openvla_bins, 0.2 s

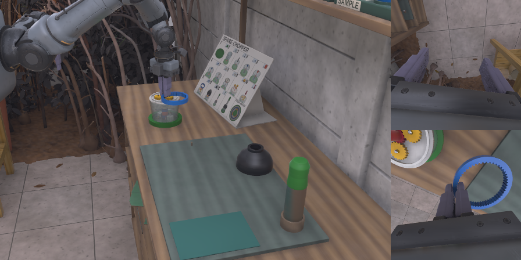R -109 -136 1485, 0 89 45, 82 26 -51, 8. L -667 -285 1859, 0 89 45, -100 -1 2, 94. Base. Camera 716, 0 -89 -45

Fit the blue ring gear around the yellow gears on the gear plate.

116 106 157 128 128 128 0 128 128 128 128 128 128 255 128 128 128
